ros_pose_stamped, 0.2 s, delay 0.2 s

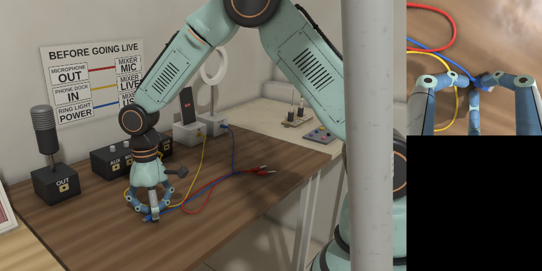R 385 207 7, -12 0 -99, 2 100 0, 22, tips 0 -18 132, 18 11 132, -16 9 133. Base. Camera -166 620 493, 63 -68 -38, -73 -68 0
pose: {position: {x: 0.3846, y: 0.2068, z: 0.0067}, orientation: {x: -0.012, y: -0.998, z: 0.002, w: 0.058}}
gripper: {position: 0.0224}
thumb: {thumb_x: 0.0000, thumb_y: -0.0181, thumb_z: 0.1324}
index: {index_x: 0.0177, index_y: 0.0108, index_z: 0.1322}
middle: {middle_x: -0.0164, middle_y: 0.0093, middle_z: 0.1327}
base: {forward: 0.0000, left: 0.0000, turn_left: 0.000}

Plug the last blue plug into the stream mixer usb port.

pose: {position: {x: 0.3775, y: 0.2057, z: 0.0036}, orientation: {x: -0.016, y: -0.996, z: 0.000, w: 0.088}}
gripper: {position: 0.0222}
thumb: {thumb_x: 0.0000, thumb_y: -0.0180, thumb_z: 0.1324}
index: {index_x: 0.0183, index_y: 0.0104, index_z: 0.1347}
middle: {middle_x: -0.0161, middle_y: 0.0093, middle_z: 0.1326}
base: {forward: 0.0001, left: 0.0000, turn_left: 0.000}
